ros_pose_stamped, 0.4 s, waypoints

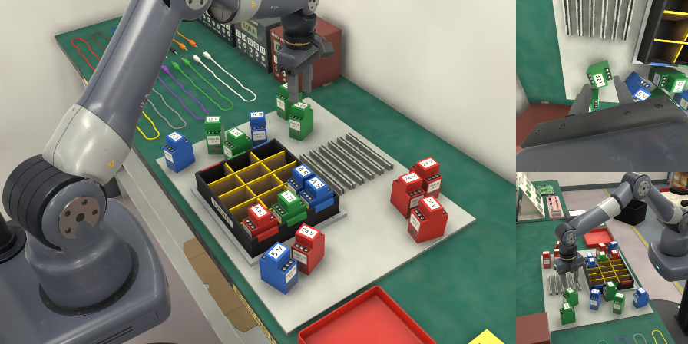R 626 213 132, 0 0 -100, -92 -40 0, 43. Base. Camera 81 -622 756, 34 68 -65, 86 -50 -7
pose: {position: {x: 0.6261, y: 0.2134, z: 0.1325}, orientation: {x: 0.836, y: -0.549, z: 0.000, w: 0.002}}
gripper: {position: 0.0434}
base: {forward: 0.0000, left: 0.0000, turn_left: 0.000}

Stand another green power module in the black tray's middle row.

pose: {position: {x: 0.6303, y: 0.2191, z: 0.1218}, orientation: {x: 0.842, y: -0.539, z: 0.001, w: 0.002}}
base: {forward: -0.0001, left: 0.0000, turn_left: 0.000}
